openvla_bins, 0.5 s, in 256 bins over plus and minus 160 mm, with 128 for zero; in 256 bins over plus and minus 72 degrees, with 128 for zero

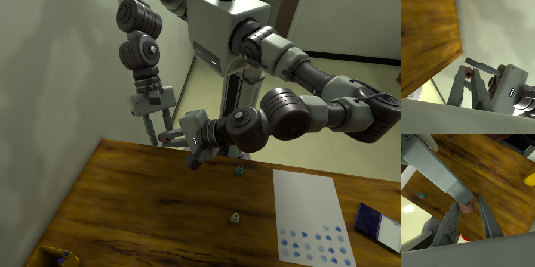R -99 23 564, 19 93 30, -82 33 -48, 38. L -96 16 543, -84 10 54, -35 -85 -39, 14. Camera 671, 2 -65 -76

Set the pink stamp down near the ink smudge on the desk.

124 124 134 128 128 128 104 132 130 122 128 128 128 1
